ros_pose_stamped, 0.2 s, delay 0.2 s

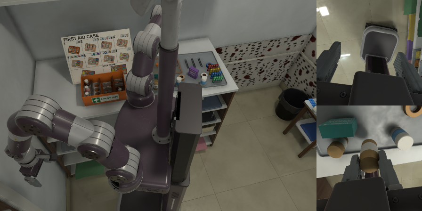R -47 -543 128, 0 0 -100, -95 -32 0, 32. L 418 179 213, 0 0 -100, 0 -100 0, 94. Base. Camera -78 499 1168, 5 -60 -80, -99 -11 2
right_pose: {position: {x: -0.0466, y: -0.5428, z: 0.1282}, orientation: {x: -0.814, y: 0.581, z: 0.000, w: 0.000}}
right_gripper: {position: 0.0323}
left_pose: {position: {x: 0.4183, y: 0.1787, z: 0.2125}, orientation: {x: -1.000, y: 0.000, z: 0.001, w: 0.001}}
left_gripper: {position: 0.0940}
base: {forward: 0.0000, left: 0.0000, turn_left: 0.000}

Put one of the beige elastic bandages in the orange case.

right_pose: {position: {x: -0.0051, y: -0.5391, z: 0.1781}, orientation: {x: -0.814, y: 0.581, z: 0.001, w: 0.003}}
right_gripper: {position: 0.0223}
left_pose: {position: {x: 0.4183, y: 0.1786, z: 0.2126}, orientation: {x: -1.000, y: 0.000, z: 0.001, w: 0.001}}
